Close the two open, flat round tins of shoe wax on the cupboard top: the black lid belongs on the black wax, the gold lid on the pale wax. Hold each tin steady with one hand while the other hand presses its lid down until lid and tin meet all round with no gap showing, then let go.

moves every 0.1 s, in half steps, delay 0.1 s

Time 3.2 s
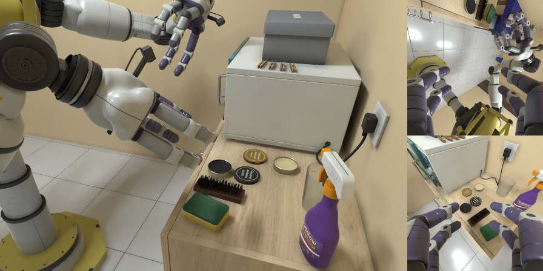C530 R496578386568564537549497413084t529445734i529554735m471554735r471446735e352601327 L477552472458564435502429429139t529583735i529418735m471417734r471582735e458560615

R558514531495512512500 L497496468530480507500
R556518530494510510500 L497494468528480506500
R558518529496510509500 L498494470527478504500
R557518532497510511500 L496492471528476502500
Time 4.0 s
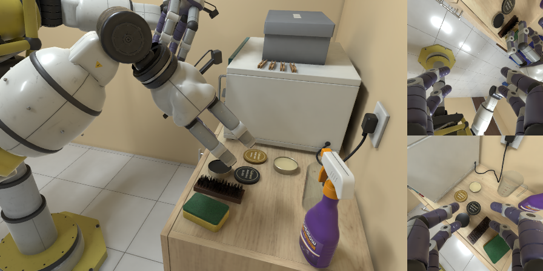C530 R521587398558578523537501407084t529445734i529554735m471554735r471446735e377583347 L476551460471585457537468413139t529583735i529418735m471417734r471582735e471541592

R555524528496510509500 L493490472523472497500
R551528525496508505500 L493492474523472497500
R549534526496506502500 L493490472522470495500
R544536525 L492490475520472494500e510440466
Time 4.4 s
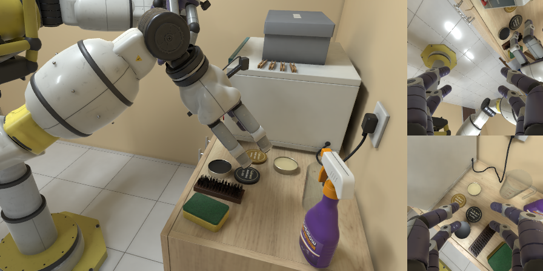C530 R531592403553582519533501406084t529445734i529554735m471554735r471446735e384576355 L475550455479592466552481417139t529583735i529418735m471417734r471582735e473535585

R540536522e508496525 L492490475517474494500e505430475
R531532516 L494492480513480495500e503444476
R519520511 L495494487507486496500e502470486
R508512507 L497498495504494498500
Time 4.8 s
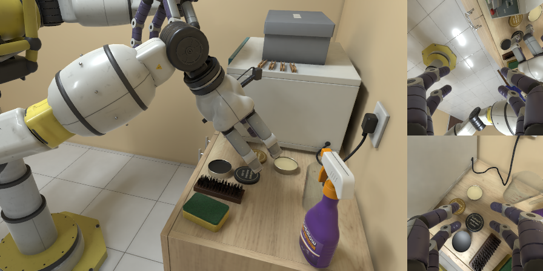C530 R538599407553583518532500405084t529445734i529554735m471554735r471446735e388572362 L474548451487596475566489426139t529583735i529418735m471417734r471582735e475522578

hold
R500502500
hold
R500504500
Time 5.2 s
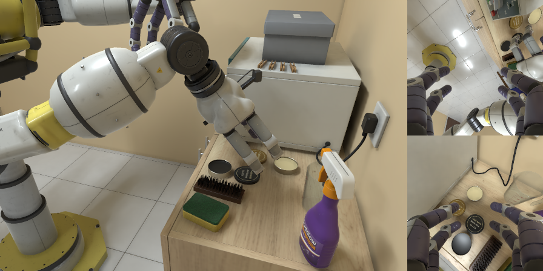C530 R539600407554582518532500405084t529445734i529554735m471554735r471446735e387573363 L474548451488596475567490427139t529583735i529418735m471417734r471582735e475521576

R503520501
R505540502502500499500
R508552503
R507550501
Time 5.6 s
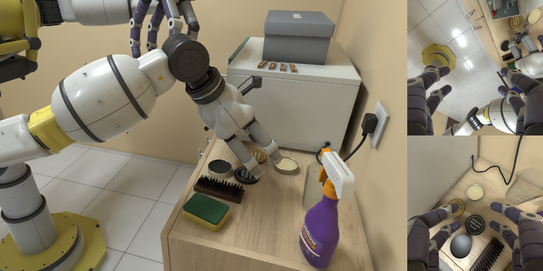C530 R540605408554582518532500405084t529445734i529554735m471554735r471446735e387575363 L474548451488596475567489427139t529583735i529418735m471417734r471582735e475521576

R504536500
R500526500
R500520500
R500518500
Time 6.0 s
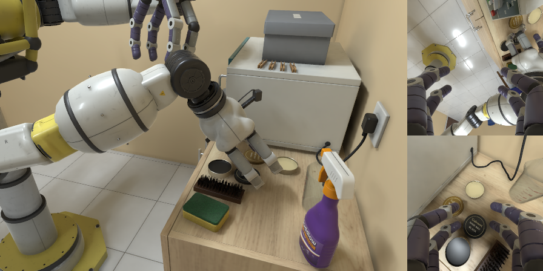C530 R540613408554582518532500405084t529445734i529554735m471554735r471446735e386578364 L474548451488596475567489427139t529583735i529418735m471417734r471582735e475521576

R500512500
hold
Rr500499500
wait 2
R500502500
R500494500t500506500i500494500m500494500r500505500
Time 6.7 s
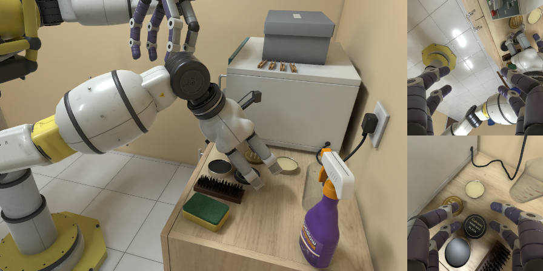C530 R540613408555582518532500405084t529445734i529554735m471554734r471446734e385579365 L473548451488596475567489427139t529583735i529418735m471417734r471582735e475521576

Rt500512500i500488500m500488500r500512500
R500494500t500512500i500488500m500488500
Rt500512500i500487500m500488500r500512500
Rt500501500i500498500m500499500r500501500
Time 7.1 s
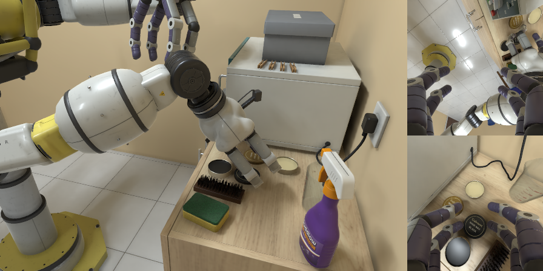C530 R540612408555582518532500405064t529455735i529545735m471545735r471455734e385579365 L474548451488596475567489427139t529583735i529418735m471417734r471582735e475521576

Rt500504499i500494499m500495499r500505499
Rt500507498i500490497m500489497r500511497
Rt500511497i500485496m500484496r500516496
Rt500508498r500513497
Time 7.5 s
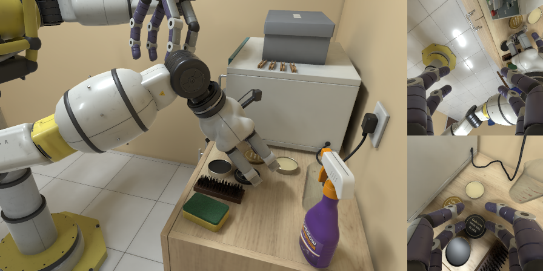C530 R540612408555582518532500405049t529462734i529537734m471539734r471461734e386579365 L474548451488596475567489427139t529583735i529418735m471417734r471582735e475521576

hold
hold
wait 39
R500500500
R500494500
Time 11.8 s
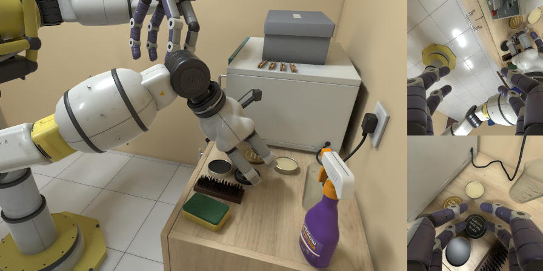C530 R540612408555582518532500405031t529470732i529526731m471538734r471461734e386579365 L474548451488596475567489427139t529583735i529418735m471417734r471582735e475521576

R500486500
R500470500
R499460503500498500500
R494456510501488497500
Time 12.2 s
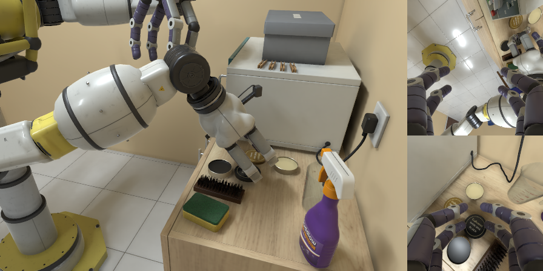C530 R540607408555581519532500405031t529470732i529526731m471538734r471461734e386577364 L474548451488596475567489427139t529583735i529418735m471417734r471582735e475521576

R487462518504478494500e495498478
R481468521504474491500
R477476525507472492500
R472486528507472492500
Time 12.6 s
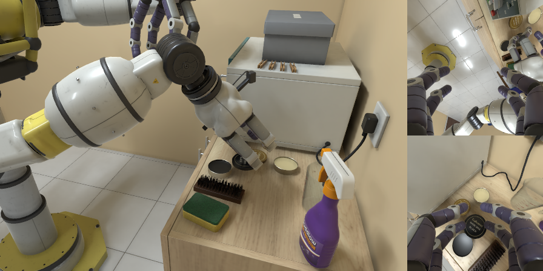C530 R537600412555579528545500411030t529470732i529526731m471538734r471461734e385577361 L474548451488596475567489427139t529583735i529418735m471417734r471582735e475521577

R467496524507472492500
R463510516507472492500
R465516511508474494500
R471518506506480495500
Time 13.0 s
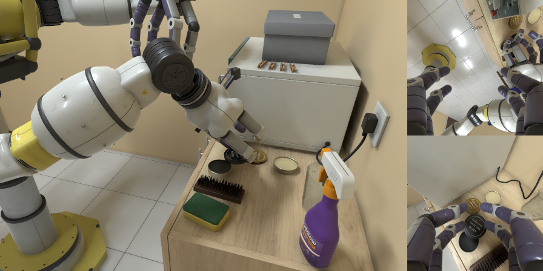C530 R530600417554574541561499421030t529470732i529526731m471538734r471461734e381583357 L474548451488596475567489427139t529583735i529418735m471417734r471582735e475521576

R481512503505486497500
hold
hold
R500500500500498500500
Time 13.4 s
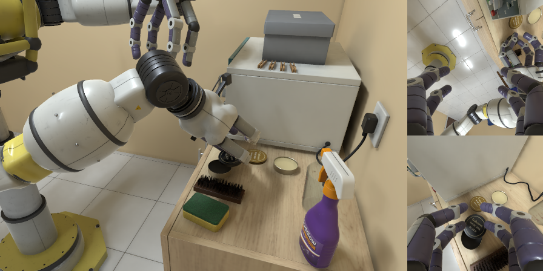C530 R527602418552572547567500426030t529470732i529526731m471538734r471461734e378588355 L474548451488596475567489427139t529583735i529418735m471417734r471582735e475521576

hold
hold
hold
R482500491
R465500484501500502500
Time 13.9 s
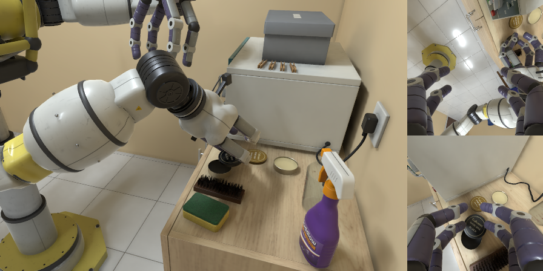C530 R527602418551572547568500427030t529470732i529526731m471538734r471461734e378588355 L474548451488596475567489427139t529583735i529418735m471417734r471582735e475521576

R455506478
R457514482501500502500
R474520489
R489516497
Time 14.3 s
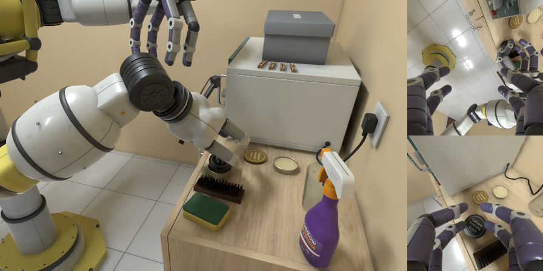C530 R519603414552572547567500426030t529470732i529526731m471538734r471461734e372593350 L474548451488596475567489427139t529583735i529418735m471417734r471582735e475521576

R500514500
R500512500
R500510500
R501504502
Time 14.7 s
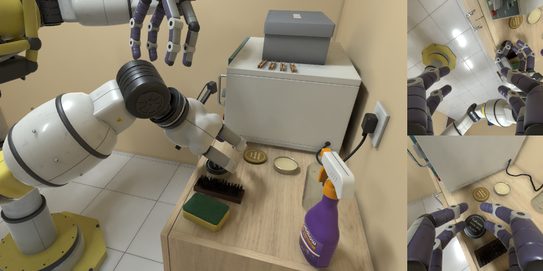C530 R518606414551572547568500426030t529470732i529526731m471538734r471461734e371595349 L474548451488596475567489427139t529583735i529418735m471417734r471582735e475521576

R505502504
R505500506
R505500506
R505498506
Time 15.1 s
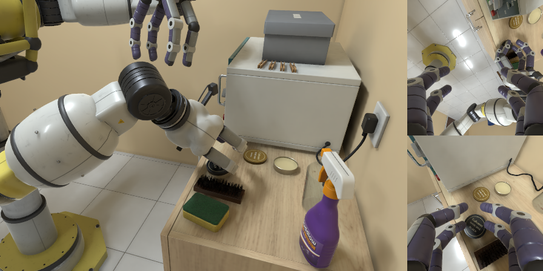C530 R519606415551572547568501426030t529470732i529526731m471538734r471461734e372595350 L474548451488596475567489427139t529583735i529418735m471417734r471582735e475521576

R505502504
R503506501
R500510500
R500510500
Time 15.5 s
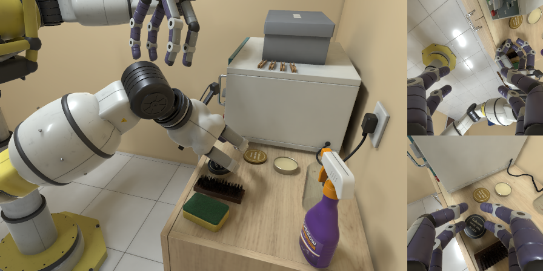C530 R519607415551572547568500426030t529470732i529526731m471538734r471461734e372595351 L474548451488596475567489427139t529583735i529418735m471417734r471582735e475521576

R500508500
R500506500
hold
hold
R500506500
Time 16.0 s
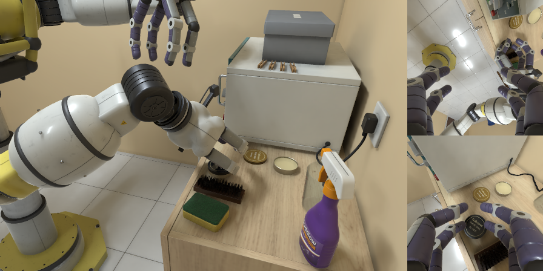C530 R519608415551572547568500426030t529470732i529526731m471538734r471461734e372595351 L474548451488596475567489427139t529583735i529418735m471417734r471582735e475521576

R500508500
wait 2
R500504500
R500502500
R500500500t500499501i500503501m500490498r500510498
Rt500494502i500509503m500497500r500504500
Rt500491503i500513504m500501501r500500501
R500500500t500492502i500511503
Rm500502500r500499500
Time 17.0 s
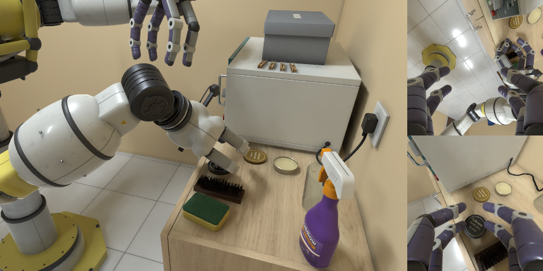C530 R519608415551572547568500426047t529463734i529535734m471538734r471461735e372595351 L474548451488596475567489427139t529583735i529418735m471417734r471582735e475521576

Rt500494500i500507500m500506500r500495500
Rt500484500i500516500m500519500r500482500
Rm500520500r500479500
Rm500511500r500487500
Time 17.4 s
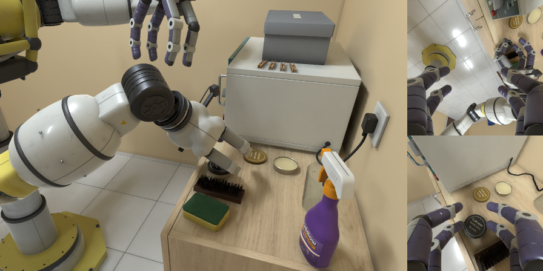C530 R519608415551572547568500426071t529451735i529548735m471549735r471451735e372595351 L474548451488596475567489427139t529583735i529418735m471417734r471582735e475521576

R500498500m500502500r500498500
hold
Ri500501500
Rm500499500
hold
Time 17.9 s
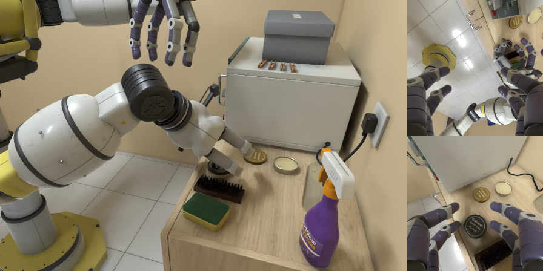C530 R519608415551572547568500426084t529445735i529554735m471555735r471445735e372595351 L474548451488596475567489427139t529583735i529418735m471417734r471582735e475521576

hold
R499504498503486496500 L519512488503496496500
R496508497507474492500 L540526477504490495500
R498512492512468492500 L561542462508486494500
R498514492513468491500 L577550454511484490500
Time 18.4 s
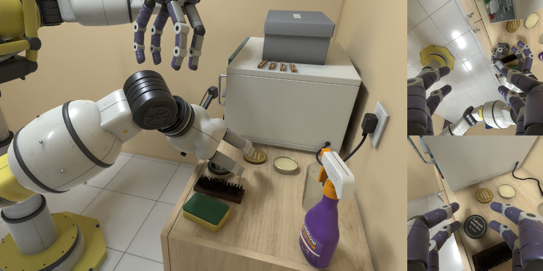C530 R519609415547569555576500435084t529445735i529554735m471555735r471445735e372595350 L479551448491597477570490429139t529583735i529418735m471417734r471582735e475521574

R497512495512468492500 L584552448512482487500
R497516495512470492500 L587550446513480486500
R500514496511474495500 L588548448512480485500
R500514496508480498500t500506500i500494500m500494500r500506500 L589548445510480484500
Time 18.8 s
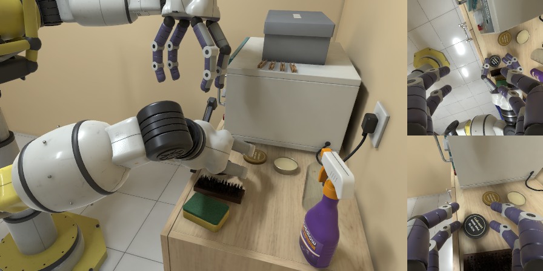C530 R518611415536561571589500454084t529445735i529555735m471555735r471445735e373593351 L497562438498599486578493437139t529583735i529418735m471417734r471582735e476521560

R501506497504490498500t500512500i500488500m500488500r500512500 L585550447510480484500
Rt500512500i500488500m500488500r500512500 L585552447511480481500
Rt500501500i500497500m500498500r500503500 L586554445511480481500
R499502498t500501499i500496498m500494498r500507498 L586556445511480481500
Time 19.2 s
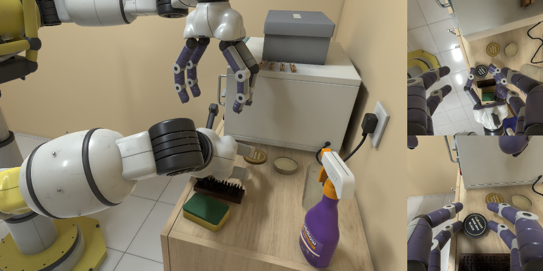C530 R518612415532558575592500461062t529456735i529544735m471548735r471452735e376589353 L517574426507600496586492449139t529583735i529418735m471417734r471582735e475520537

Rt500506498i500489497m500486496r500515496 L584558448511482481500
Rt500512497i500483495m500480495r500521495 L577562449509484482500
Rr500520495 L572568452507486483500
Ri500493498 L563570461505488484500
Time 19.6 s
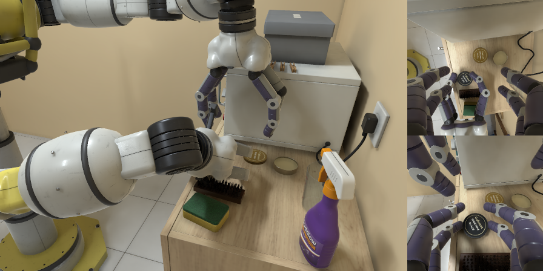C530 R517612415532559575592500461043t529463732i529532731m471547734r471453734e376590352 L531585417512599505590491458139t529583735i529418735m471417734r471582735e471520521

L546560472
Rt500499500i500501501m500482496r500518496 L531544482
Rt500498500i500503501m500484496r500517496 L516522492
Ri500503501m500485497r500516496
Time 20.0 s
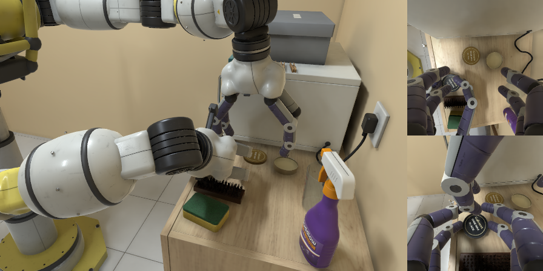C530 R517612415532559574592500460038t529465732i529529730m471547734r471453734e376590352 L540596413515598508591489461139t529583735i529418735m471417734r471582735e467524507

Ri500503501r500515497
Rt500501500i500499500m500482496r500518496
Ri500497499m500481495r500519495 L500506500
Rt500502500m500481496 L500530500
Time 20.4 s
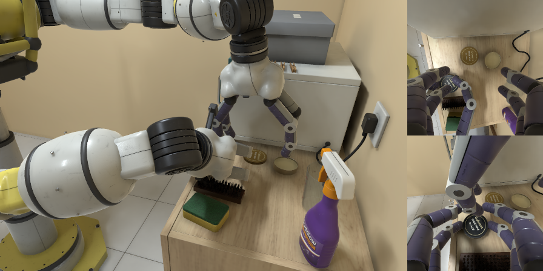C530 R517612415532559574592500460040t529464732i529530731m471547734r471453734e376590352 L540596412518598507591486461139t529583735i529418735m471417734r471582735e467525509

L503556501499500498500
Ri500500499 L503562501
Rt500499500i500502500m500483496r500517496 L500550500
Rt500498500i500503501m500484496r500516496 L499534498
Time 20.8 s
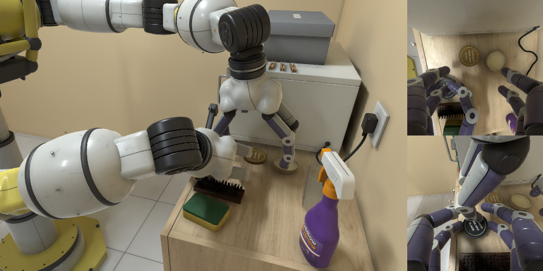C530 R517612415532559574592500460037t529466732i529528730m471547734r471453734e376590352 L541606412519598507591486461139t529583735i529418735m471417734r471582735e468529509

Rm500485497r500516497 L500534500
Rm500483496r500517496 L500542500m500499501
Rt500501500i500498500m500481496r500518496 L502548499m500498502
Rt500502500r500519496 L504544498m500496503
